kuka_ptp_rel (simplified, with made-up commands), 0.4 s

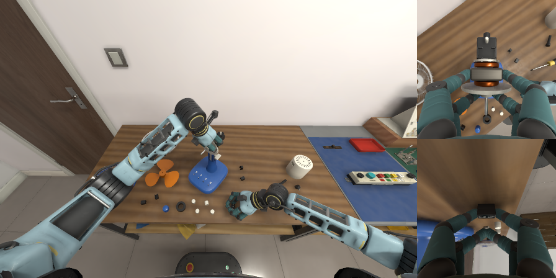R joints 11 55 -54 116 -116 44 51, 335 -98 29, 10 59 -80, -98 18 0, 21, tips 19 -19 129, 19 19 130, -19 4 125, -19 -5 125. L joints 49 12 -47 101 40 -99 109, 511 -7 248, 32 -25 -91, -63 -78 -1, 46, tips 19 31 130, 19 -31 131, -19 -17 128, -19 16 128. Torso joints 781. Base. Head 0 47. Camera 135 -1 680, 68 0 -73, 0 -100 0

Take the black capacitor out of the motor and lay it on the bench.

R: PTP_REL {A1 -0.01, A2 -0.12, A3 -0.07, A4 -0.36, A5 0.14, A6 -0.15, A7 -0.32}
R: GRIP(6.7)
L: PTP_REL {A1 -0.46, A2 -0.80, A3 -1.03, A4 -0.04, A5 -3.26, A6 -0.77, A7 7.28}
L: GRIP(30.7)
SET_torso({t1 1.1})
